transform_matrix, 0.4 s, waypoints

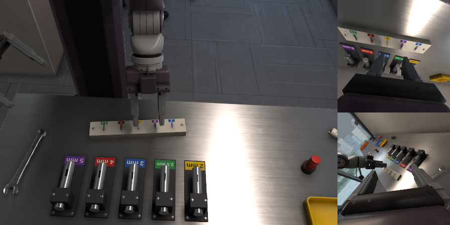R 401 7 984, 39 84 -39, 76 -53 -38, 94. L 398 256 869, 50 5 -86, -10 99 0, 49. Camera 803 285 1443, -60 3 -80, -2 100 5
right matrix: 0.527 0.756 0.389 0.401 0.143 -0.530 0.836 0.007 0.838 -0.385 -0.387 0.984; gripper: 0.094
left matrix: -0.859 -0.101 0.503 0.398 -0.087 0.995 0.051 0.256 -0.505 0.000 -0.863 0.869; gripper: 0.049

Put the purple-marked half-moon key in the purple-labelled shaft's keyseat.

right matrix: 0.525 0.757 0.389 0.401 0.143 -0.530 0.836 0.008 0.839 -0.383 -0.387 0.984
left matrix: -0.857 -0.103 0.505 0.387 -0.090 0.995 0.051 0.272 -0.507 -0.002 -0.862 0.841; gripper: 0.011
